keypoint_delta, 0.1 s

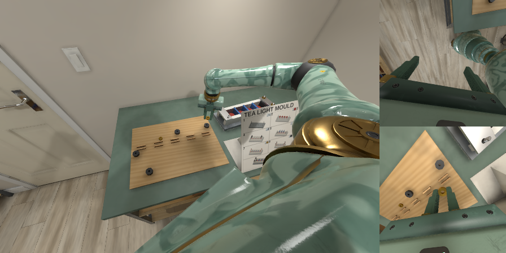R 95 462 472, -1 100 0, 98 1 -21, 19. L -416 268 -9, 0 100 0, 99 0 -13, 110. Base. Head -37 49. Camera 1465, 0 75 66, 100 0 0

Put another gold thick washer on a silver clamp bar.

R559501524519501498481501503 L500500500500500500500500500 B500500500 E500500
